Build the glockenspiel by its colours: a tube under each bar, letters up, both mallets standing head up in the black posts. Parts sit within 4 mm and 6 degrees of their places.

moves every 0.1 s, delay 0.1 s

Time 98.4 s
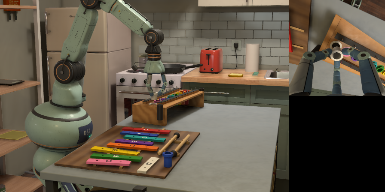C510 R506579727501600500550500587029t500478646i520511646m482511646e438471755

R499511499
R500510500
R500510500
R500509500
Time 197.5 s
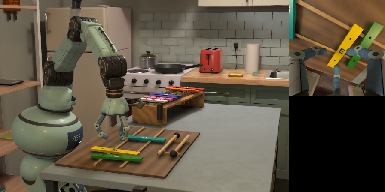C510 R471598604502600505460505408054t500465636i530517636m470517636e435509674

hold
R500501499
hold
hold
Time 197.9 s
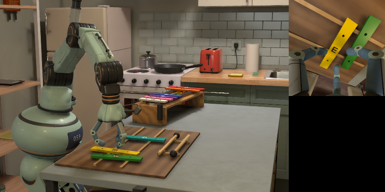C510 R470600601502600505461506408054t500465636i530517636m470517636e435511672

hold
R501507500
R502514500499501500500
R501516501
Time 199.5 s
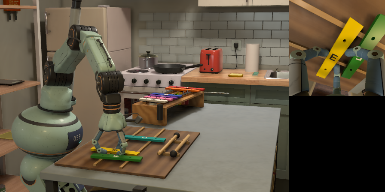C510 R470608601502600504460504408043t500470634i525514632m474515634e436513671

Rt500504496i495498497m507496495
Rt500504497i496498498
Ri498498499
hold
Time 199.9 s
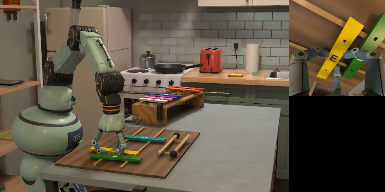C510 R470609601502600504460505409039t500471632i521513631m475515633e436513671

hold
R502495500m505496497
R502491501
R503487505
R505486512t500506498i497496499m504496498
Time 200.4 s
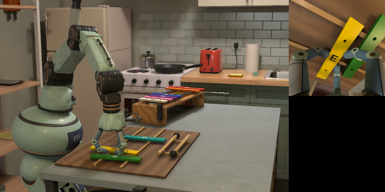C510 R471606602502600504460505409038t500471632i521513631m477514631e436511672

R510484526
R515483539500501500500
R517483548
R518485550t500506498i498495498m502496499
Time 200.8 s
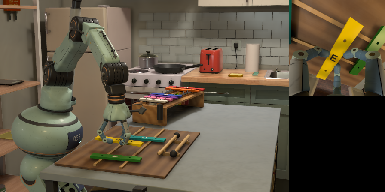C510 R476600614502600504459504409037t500472632i521513631m478514631e438499683

R519486550500501500500
R519487551
R518487551500501501500
R519487551
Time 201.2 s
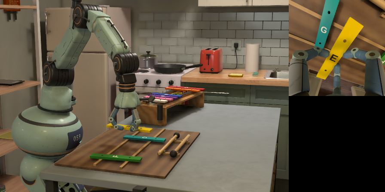C510 R485593639502600503458503409037t500471633i521513631m478514631e439488698

R519489551
R519489551501501500500
R518489551i499494498m501496499
R518489552500501500500
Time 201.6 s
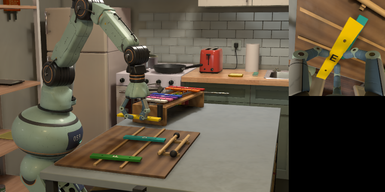C510 R492589659501600503457503410037t500471633i521513631m478513631e439481710

R519490552500501500500
R519490552
R519490551500501500500
R519490551
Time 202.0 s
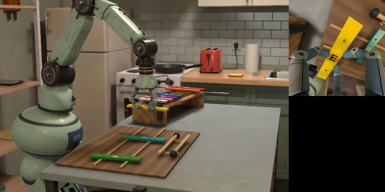C510 R500585681501600502456502410037t500471633i521513631m478514632e438477721

R519491552501501500500m500495499
R519491552501501500500
R519492551
R519492552500501500500
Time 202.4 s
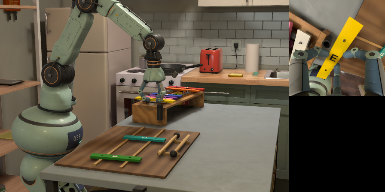C510 R509581703501600501455502411037t500471633i521513631m478513632e438475729

R519492552
R519492551500501500500
R518493552
R519494553501501500500
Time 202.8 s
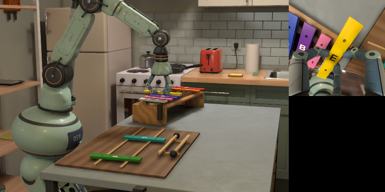C510 R517578726501600500453500412037t500471633i521513631m478513632e441476736

R519495553501501500500
R518495552
R518496552500501500500
R519497552
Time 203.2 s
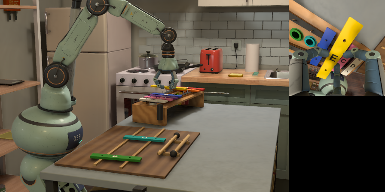C510 R525575748500600500452500412037t500471633i521513631m478513632e447479743

R519498553
R519500552500501500500
R518504551
R517508549
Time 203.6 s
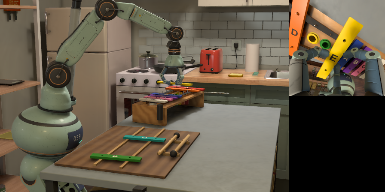C510 R534575771500600499451499413037t500471633i521513631m478513632e456486752

R513512537501501500500
R508515523
R504510510
hold
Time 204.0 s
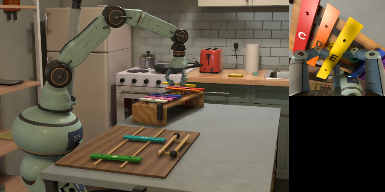C510 R539580785499600500450499413037t500471633i521513631m478513632e461493758

hold
R499500499
hold
hold
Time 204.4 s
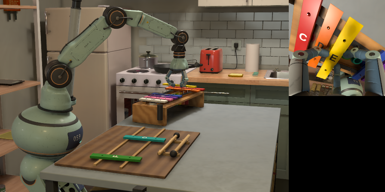C510 R539581785500600500450500413037t500471633i521513631m478513632e461492758

Rt500507496m501496500
hold
R500500500
R499504499501501498500
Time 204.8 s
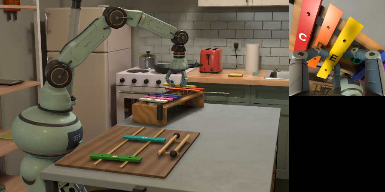C510 R539581785500600500450500413037t500471632i521513631m478513633e461492758

R498507498503501496500
R498508498
R499508499
R500510500
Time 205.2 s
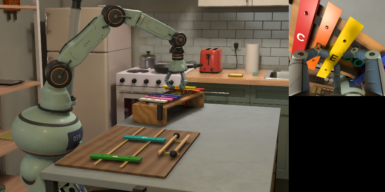C510 R538584784503600503449504414037t500471632i521513631m478513633e460491757

R501509500
R500504499500500499500
hold
R500500500
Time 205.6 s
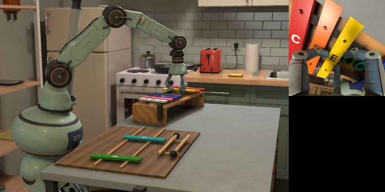C510 R538587784504600503449504414037t500471632i521513631m478513633e460491757

hold
hold
hold
Rt500503499i500497499m501498499
Rt500501500i499500500m501500500
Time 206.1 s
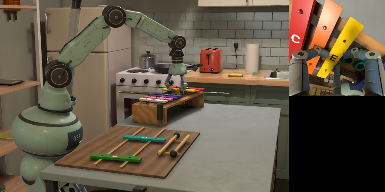C510 R538587784504600503449504414037t500471632i521513631m478513633e460491757

Rt500498500i502501500m498501500
Rt500496500i504502500m496502500
Rt500496500m496501500
hold
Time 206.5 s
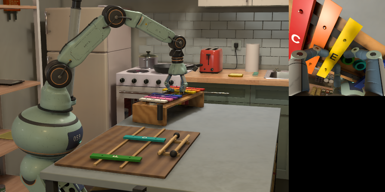C510 R538587784504600503449504414043t500468632i524514632m475515633e460491757

R500495500t500495505i505503504m494503503
R500485500i505503504m495502503
R496478489500502500500t500498503
R491478471499504500500t500501500
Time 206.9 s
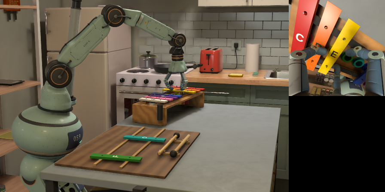C510 R538581783504600503449504414054t500464636i529517635m470517636e458489756

R487483457499505501500i501500501
R484490450500506501500
R484497448499506500500
R483500448499505500500
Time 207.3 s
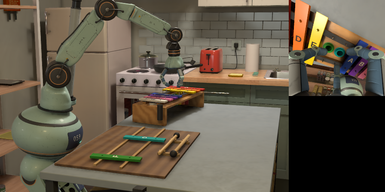C510 R531576762504600502442504419053t500465636i530517636m470517636e450481747

R484501449499505501500
R484502448499506501500
R484503447499506500500
R483504447499506500500
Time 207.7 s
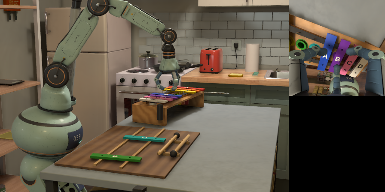C510 R524577740504600501435503424053t500465636i530517636m470517636e444477739

R483504448499505501500
R483505449499505501500
R484505448498506500500
R484506448498506500500
